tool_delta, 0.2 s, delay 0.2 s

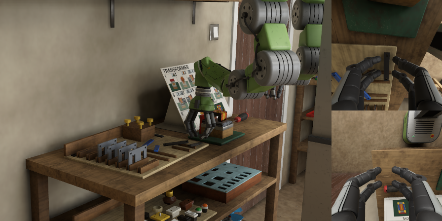R 501 401 2104, 0 100 0, -60 0 -80, 22, tips 18 -19 146, 18 19 147, -18 19 147, -18 -19 146. L 137 486 1720, -7 99 -13, 85 -1 -52, 24, tips 18 20 147, 18 -20 147, -18 -21 147, -18 20 146. Base. Camera 536, 0 22 97, 100 -2 0

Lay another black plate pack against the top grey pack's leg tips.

R500500500500500500500t500500500i500500500m500500500r500500500 L503501519501501500499t500500500i500500500m500501500r500500500 B500500500
